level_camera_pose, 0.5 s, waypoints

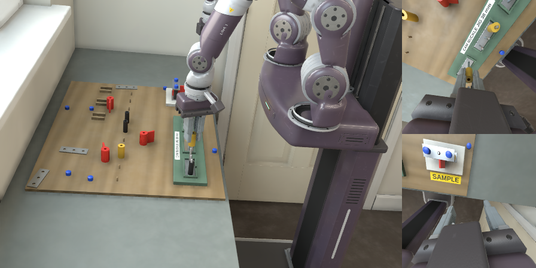R 86 614 1557, 0 100 -1, -38 1 92, 68. L 46 648 1058, 0 100 1, 92 0 40, 17. Base. Camera 759, 5 52 85, 99 -11 0
R522654639500600499462501592068 L512662515500600501592500540017 B500500500

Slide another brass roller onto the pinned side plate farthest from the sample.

R522653639 L511665514500600501592500540000
